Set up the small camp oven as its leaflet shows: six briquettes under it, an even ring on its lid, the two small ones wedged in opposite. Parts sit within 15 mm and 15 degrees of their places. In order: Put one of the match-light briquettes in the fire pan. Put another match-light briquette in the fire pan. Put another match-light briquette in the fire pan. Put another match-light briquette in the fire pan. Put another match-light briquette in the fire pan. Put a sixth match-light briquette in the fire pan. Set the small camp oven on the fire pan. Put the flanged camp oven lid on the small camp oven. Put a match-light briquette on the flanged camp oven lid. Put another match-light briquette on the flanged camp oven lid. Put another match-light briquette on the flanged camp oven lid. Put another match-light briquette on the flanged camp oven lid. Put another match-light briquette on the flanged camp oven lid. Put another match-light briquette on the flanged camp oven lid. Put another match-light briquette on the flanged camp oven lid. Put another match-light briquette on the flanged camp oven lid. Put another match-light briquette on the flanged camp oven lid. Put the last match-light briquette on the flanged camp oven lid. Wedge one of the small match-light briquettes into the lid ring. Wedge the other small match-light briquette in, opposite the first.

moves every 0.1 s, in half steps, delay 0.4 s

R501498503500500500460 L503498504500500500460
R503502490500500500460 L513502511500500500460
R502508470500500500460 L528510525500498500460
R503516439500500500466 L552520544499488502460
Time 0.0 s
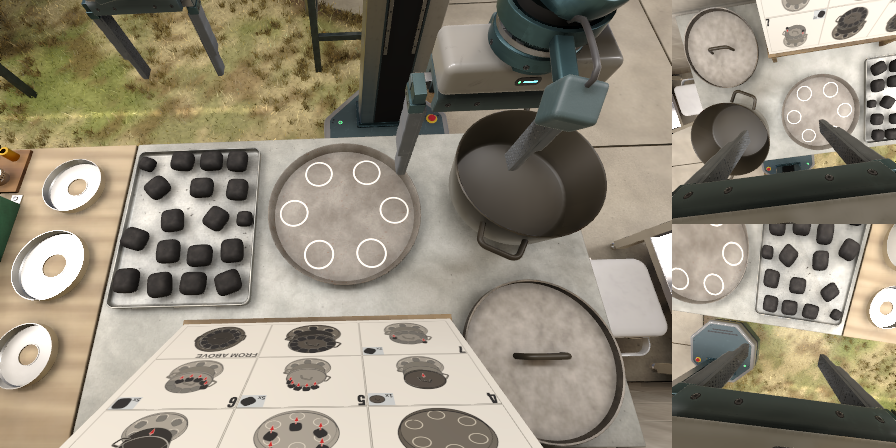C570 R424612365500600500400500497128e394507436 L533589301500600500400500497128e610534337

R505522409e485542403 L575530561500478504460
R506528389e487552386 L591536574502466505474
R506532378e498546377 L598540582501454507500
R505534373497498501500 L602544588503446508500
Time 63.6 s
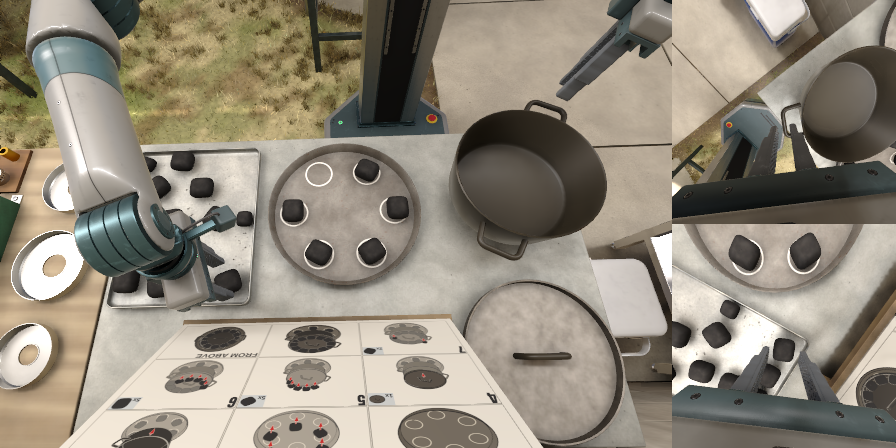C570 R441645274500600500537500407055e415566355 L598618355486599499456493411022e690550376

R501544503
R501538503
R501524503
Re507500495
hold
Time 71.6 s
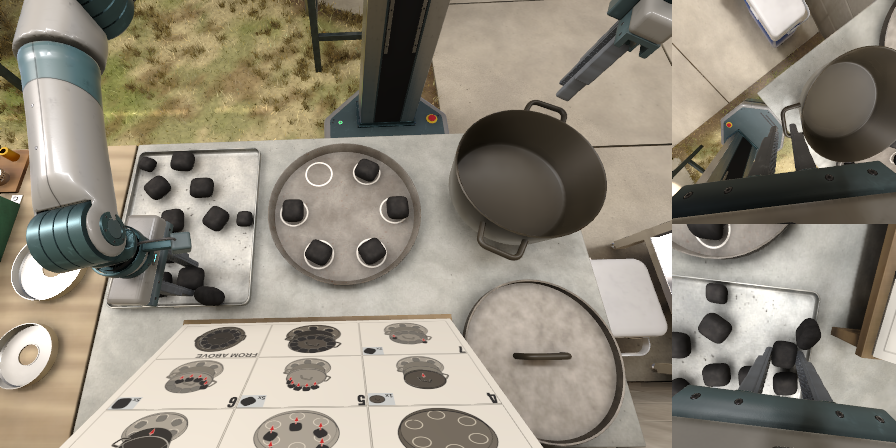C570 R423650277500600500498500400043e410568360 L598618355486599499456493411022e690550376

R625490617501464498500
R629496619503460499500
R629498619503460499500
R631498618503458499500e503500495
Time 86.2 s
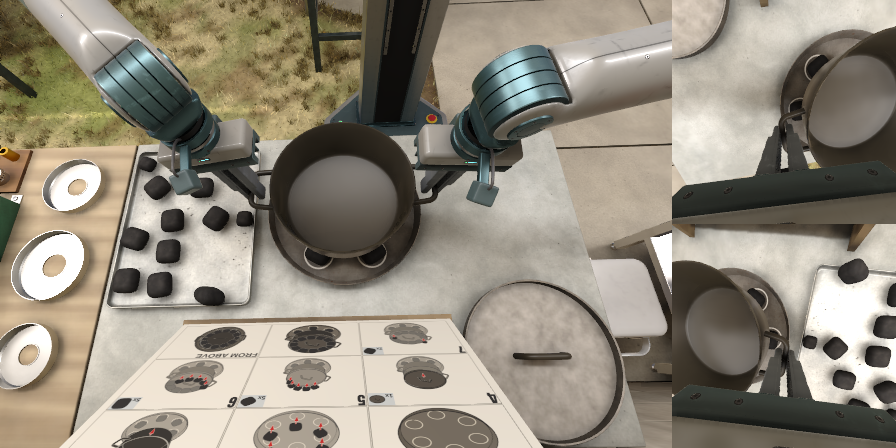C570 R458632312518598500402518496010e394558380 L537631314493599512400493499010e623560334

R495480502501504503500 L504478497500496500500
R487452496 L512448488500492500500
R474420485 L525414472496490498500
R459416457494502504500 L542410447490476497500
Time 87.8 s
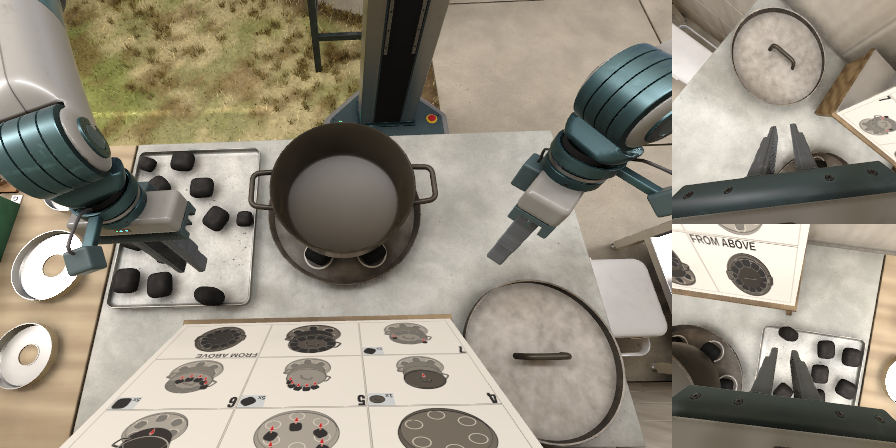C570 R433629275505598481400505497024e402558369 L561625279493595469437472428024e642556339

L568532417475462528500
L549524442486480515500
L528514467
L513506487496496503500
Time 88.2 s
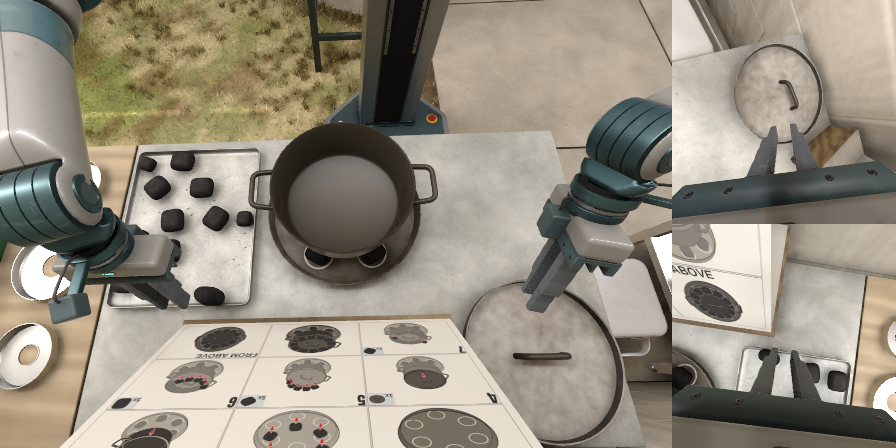C570 R426634263501597475400501497024e407560363 L574632261494583445483445418024e651565343

L506500496
hold
hold
hold
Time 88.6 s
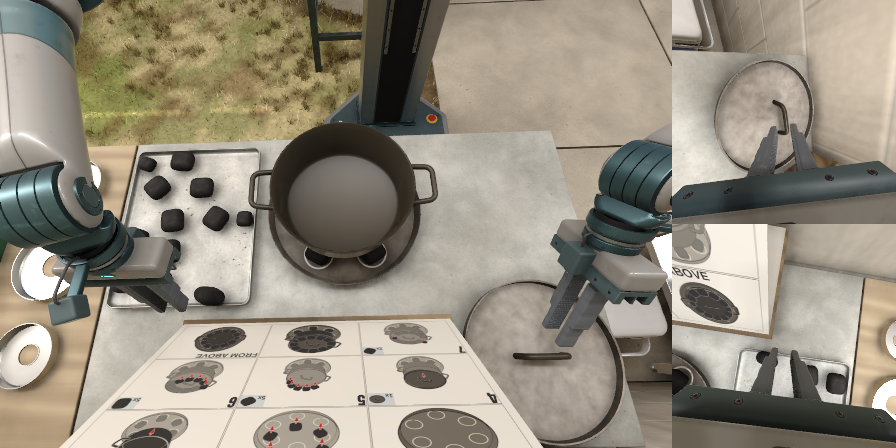C570 R426635262501597474400500497024e407561363 L583636250494577436504436423024e654573345

hold
hold
R505496503 L503498504
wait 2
R504496502 L504498502
hold
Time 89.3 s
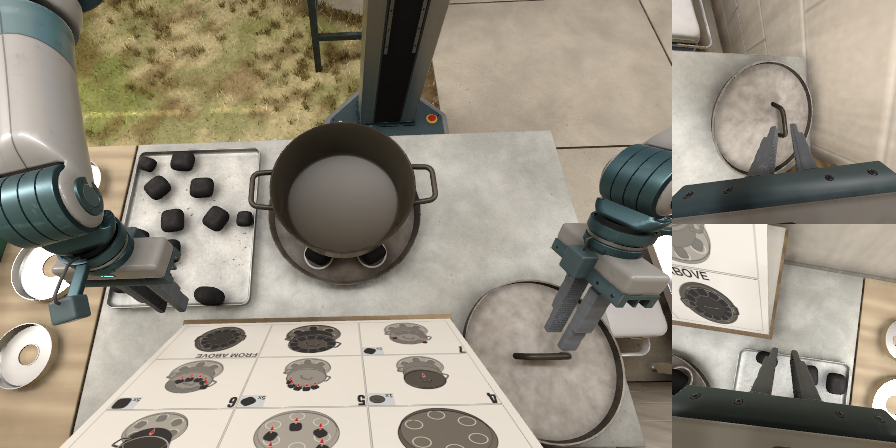C570 R426635262501597474400500497024e407561363 L583637249494576436505436423024e654573345

hold
R504496502500500500531 L504510488
L503524475500502500500
L500544460
L500554451
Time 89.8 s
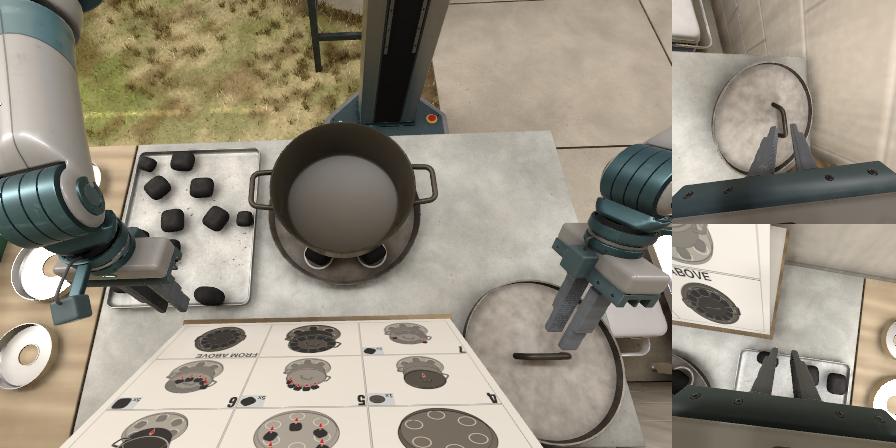C570 R426635262501597474400500497024e407561363 L584637249494576436505436423024e654573345

L497552456
R501496503 L498542463
L499526479
hold
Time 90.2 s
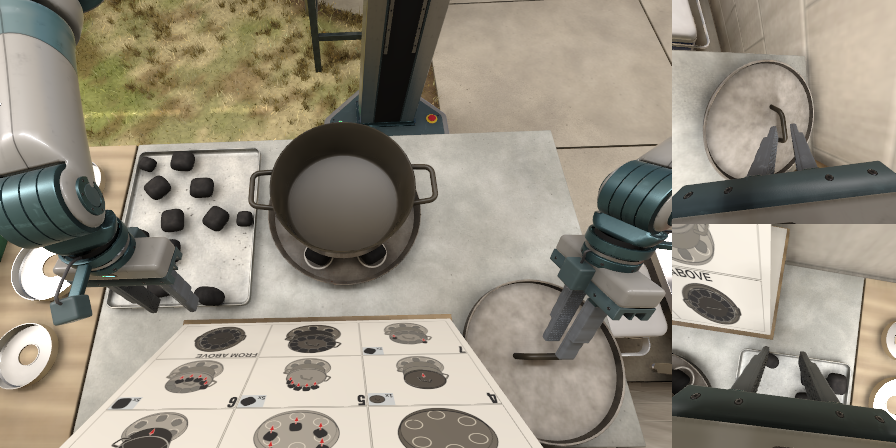C570 R426635262501597474400500497055e407560362 L584641245494577436505436423024e652575344

hold
hold
hold
L499498502500500500476
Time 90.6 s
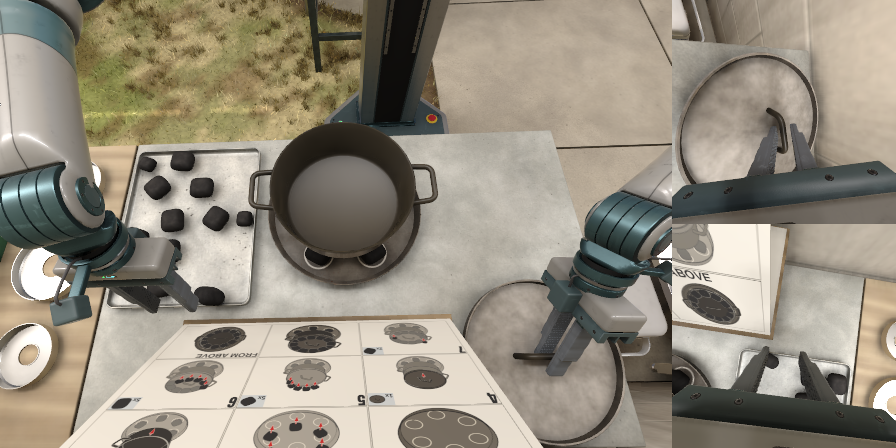C570 R426635262501597474400500497055e407560363 L583648239494577436504436423024e646579342

hold
hold
L501496503
hold
hold
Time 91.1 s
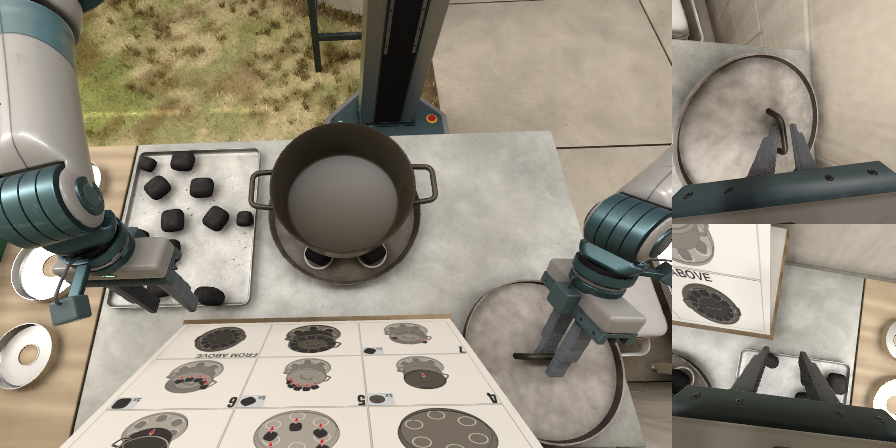C570 R426635262501597474400500497055e407560363 L583649239494577436504436423011e646580342

L501488503
L500472504
L499448515
L499420533
L499392553
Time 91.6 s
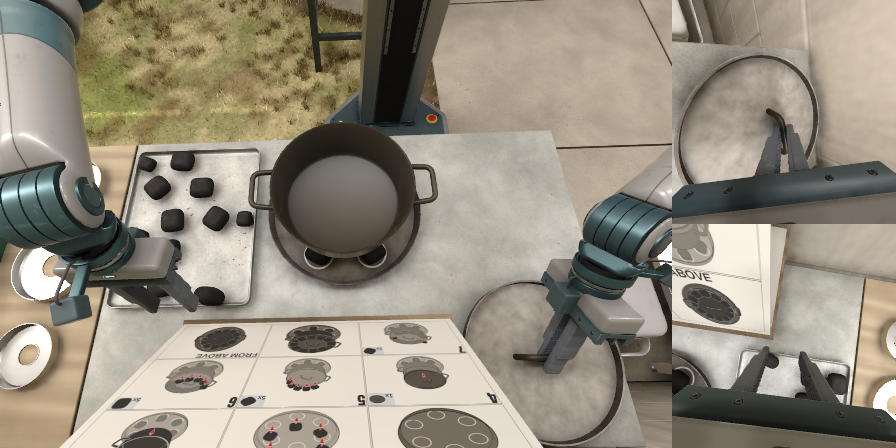C570 R426635262501597474400500497055e407560363 L583649238494577436502436423011e646580342

L499366580
L498368595e553436519
L495372600e553442524
L490384602e544444519
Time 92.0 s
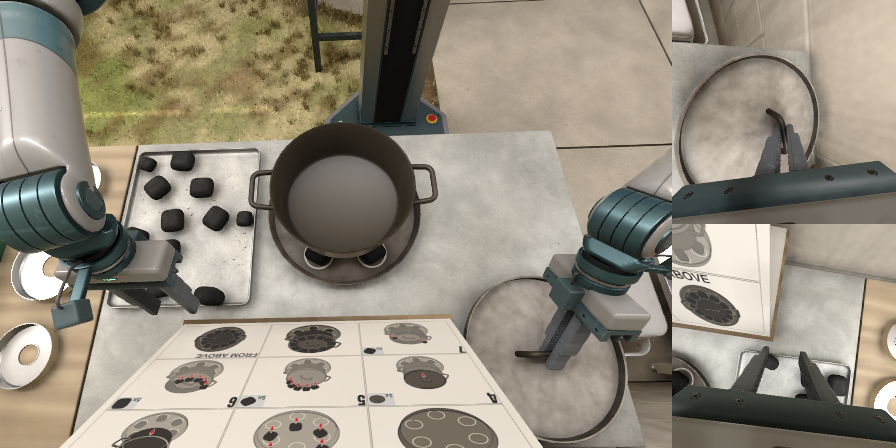C570 R426635261501597474400500497055e407560363 L583644241494578437504437422011e647578342

L480390604e532448516
Re509512491 L467396604e516450508
L447402603e495450497
Re510500494 L430414597e476458486
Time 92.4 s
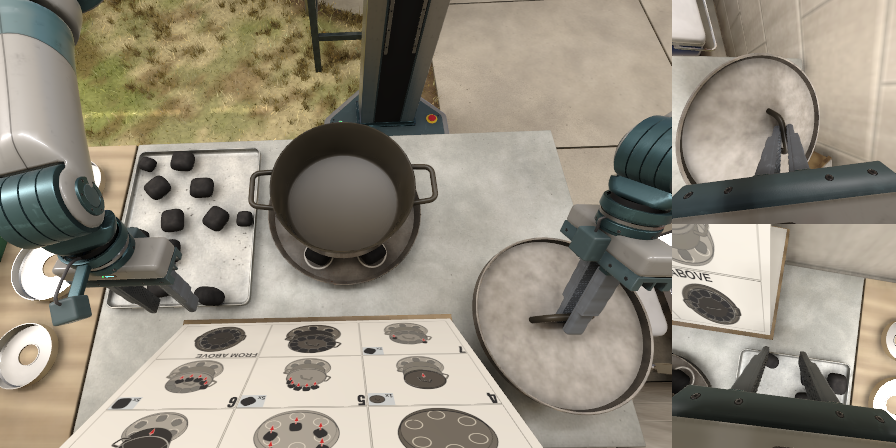C570 R426635262501597474400500497055e407560363 L583627256495577437504437422011e656569346

L412428593e454466475
L398442581e428468465
L386454573e411476458
L377466564e397482456
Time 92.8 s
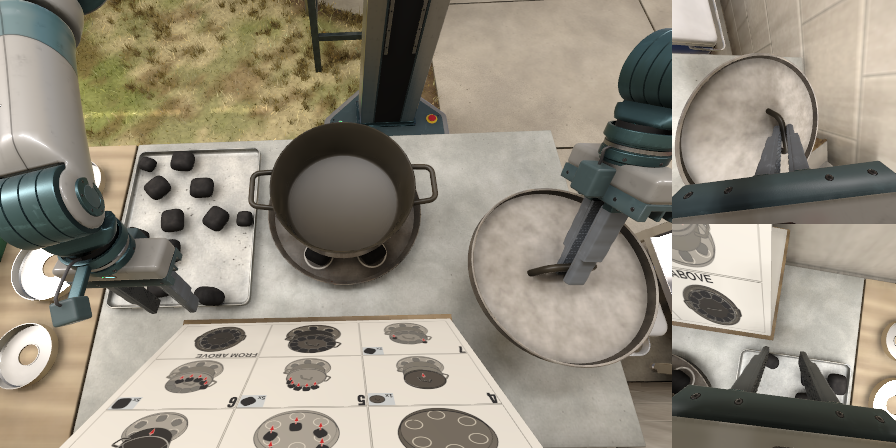C570 R427635262501597474400500497055e407561363 L577614272494577437504437422011e660561347

L372472560e385488457
L372478557e379492460
L372482555e376492466
L374484556496502503500e376494472
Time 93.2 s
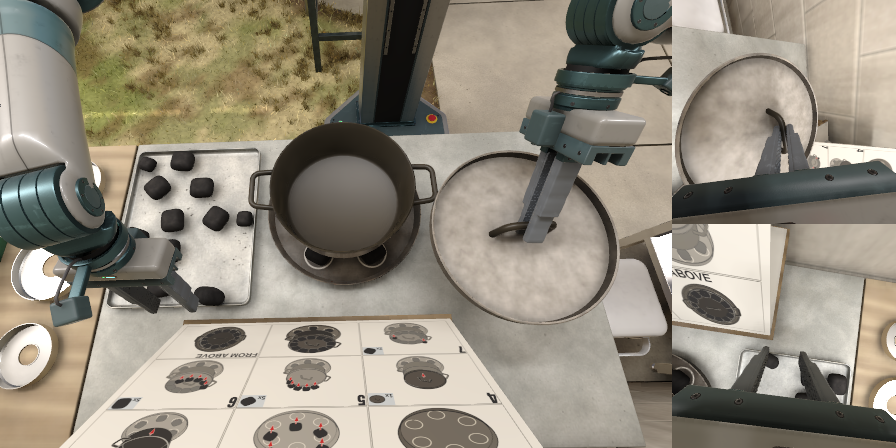C570 R426635262501597474400500497055e407560363 L561609284495577437504437422011e650557343

L374484556e370494478
L375484559e369492485
L373484558e364494491
L373484558e363496497
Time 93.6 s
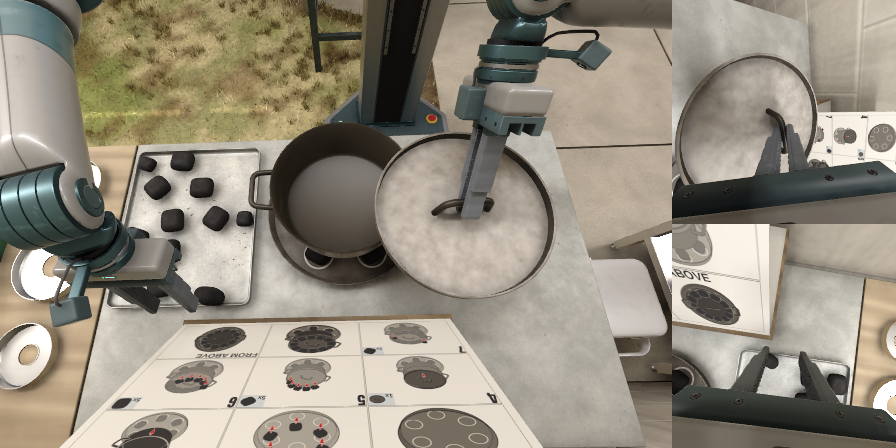C570 R426635262501597474400500497055e407560363 L540608292495577437505437423011e631555336

L373486558e367496503
L384494554e373506509
L397508550e392512511
L425520539e414520511
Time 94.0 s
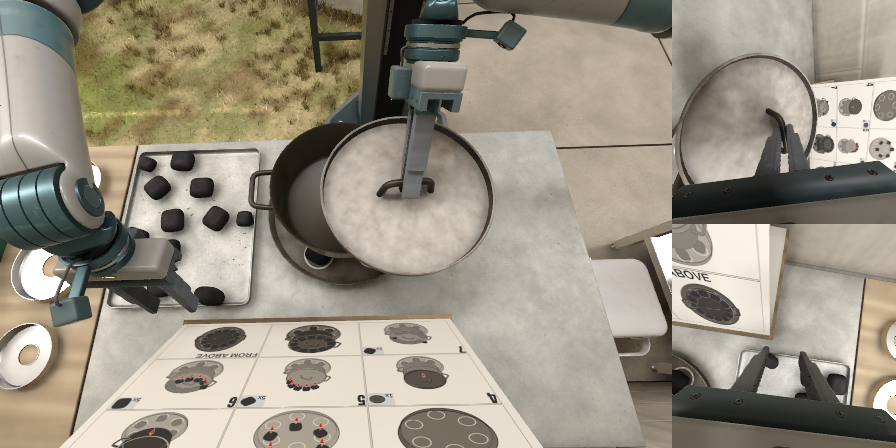C570 R426635262501597474400500497055e407560363 L519607300494577436505436423011e610554333

L456528525e452522507
L484528514e479524503
L500524509e493520501
L504514506497500501500e493514501
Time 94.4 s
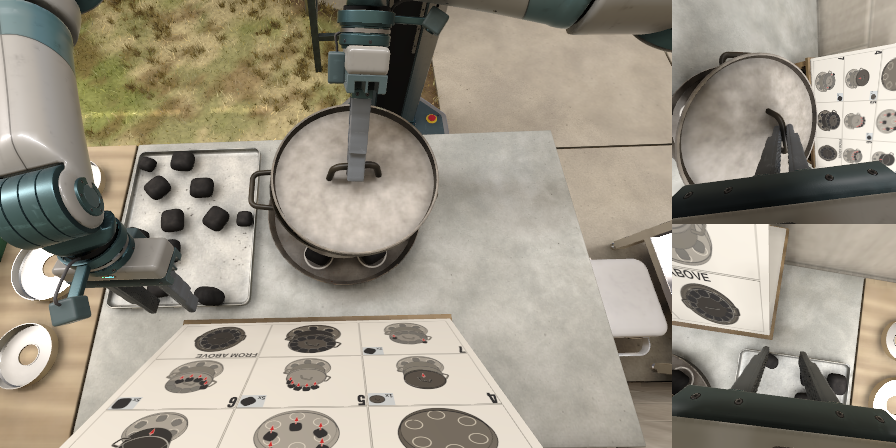C570 R426635262501597474400500497055e407560363 L500609308494577436505436423011e590555334

Le495508497
hold
hold
hold
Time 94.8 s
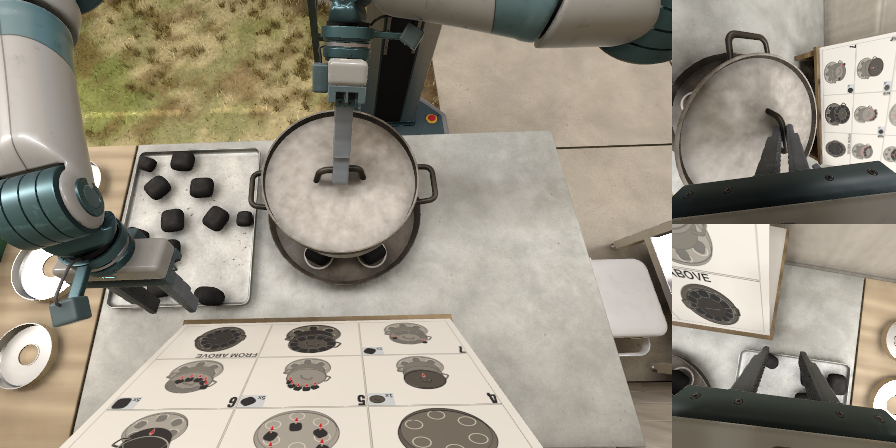C570 R426635261501597474400500497055e407560363 L497616309493577436504436423011e584559334

hold
hold
L502486505
hold
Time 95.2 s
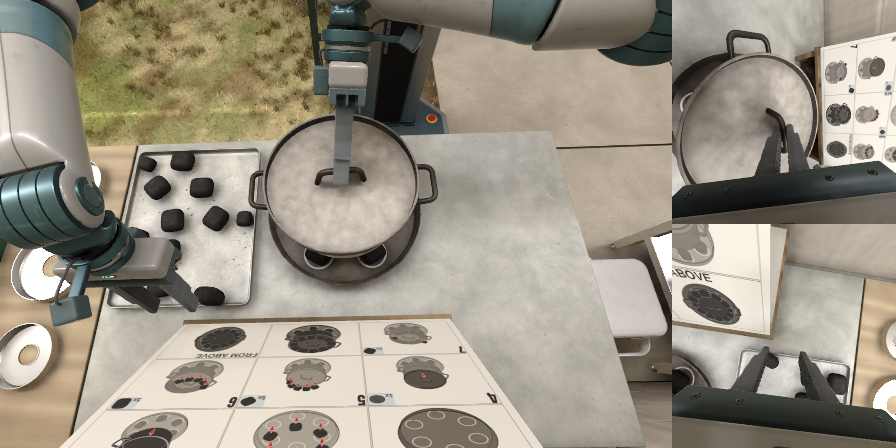C570 R426635262501597474400500497055e407559362 L497616309494576435504436424011e584560334

hold
hold
L504486506
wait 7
L503496504500500500516
hold
hold
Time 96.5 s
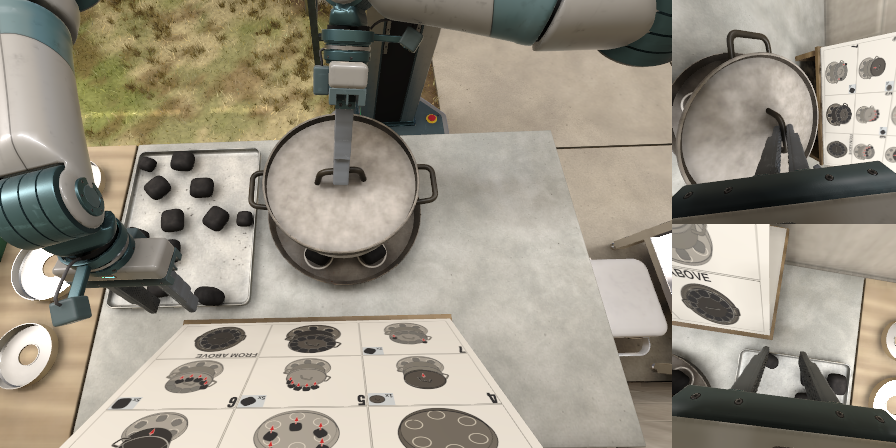C570 R426635262501597474400500497055e407559363 L497616310493576436504436423011e584560334

hold
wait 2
R502500501 L502500505
R501516498 L504488515
R501534494 L507472530
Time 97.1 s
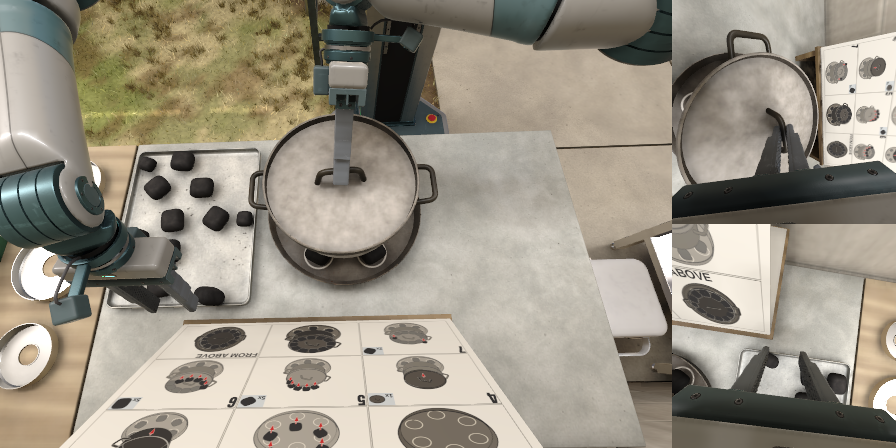C570 R426635262501597474400500497055e407559362 L497616310493577436504436423011e584560334

R503546490 L527448549502498501500e509456500
R504548488 L557432561506498501500e537428498
R504540493 L598438555517500497500e581432493
R504528497 L635456542531500495500e622458491
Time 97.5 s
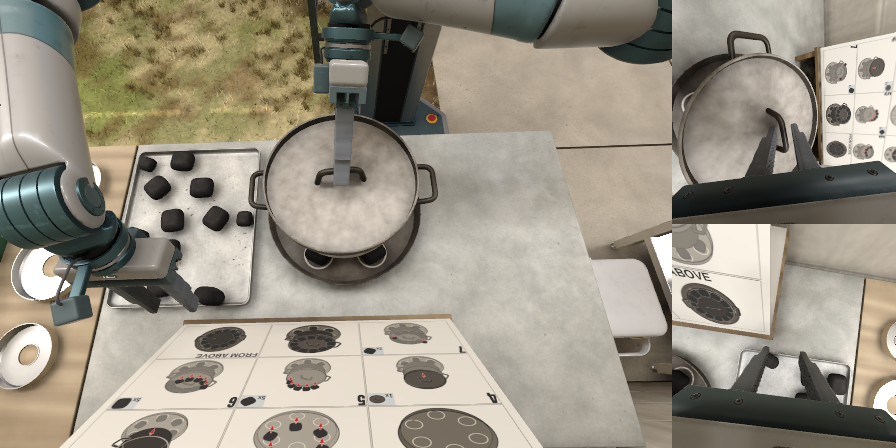C570 R426635262501597474400500497055e408560362 L497616310494576436504436423027e584560334

R503514508 L658476527543500494500e657486493
R501506521 L668488521549498495500
R500500531 L672494518552498494500
R499496538 L674496519554500495500
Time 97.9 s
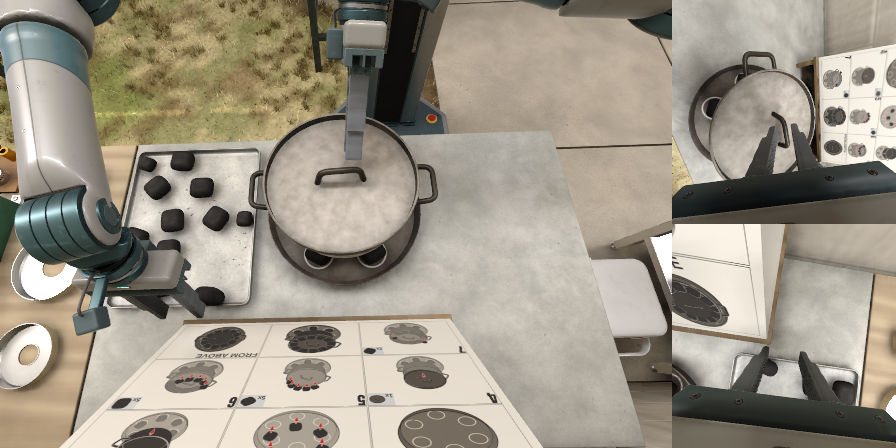C570 R426643260501597474400501497055e410564360 L504607318493578438505438421027e589551334

R499494538 L674496519554500495500
R501492534502500501500 L675496517554500495500e660508541
R508484533513500502500 L671494515549500495500e645488549
R516474535529500501500 L664492512545500495500e636488554
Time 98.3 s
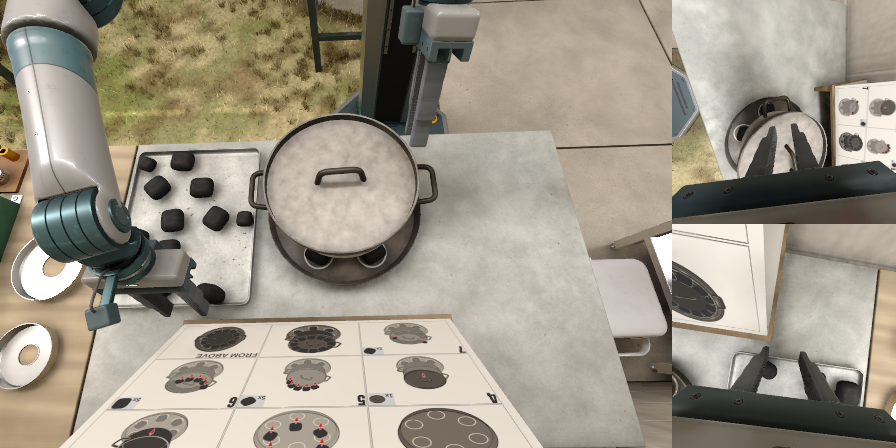C570 R427646262501597474400500497055e408565362 L529604321496591458503459409027e615549333

R526470533539500502500 L638492510530500497500
R532470529544500502500 L607494508519500498500
R530478521533500501500 L566496506
L536496504
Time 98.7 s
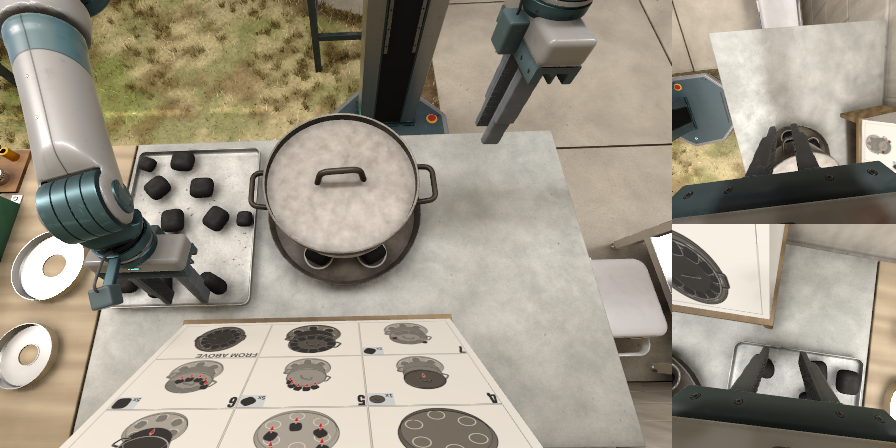C570 R426645267500597475400500497055e405564365 L556604324498599486502486401027e641551339

R507492508509500500500
hold
L501498503
hold
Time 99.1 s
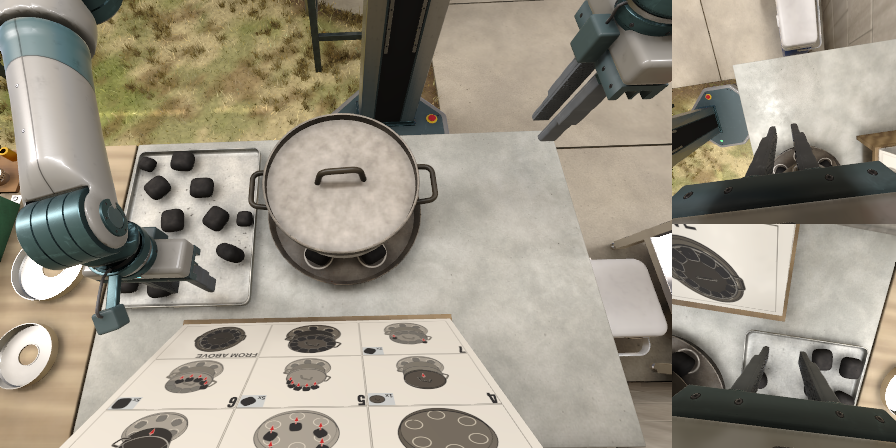C570 R431641271500600496400500497055e413561357 L575603324499600499502499400027e656550346

hold
hold
hold
hold
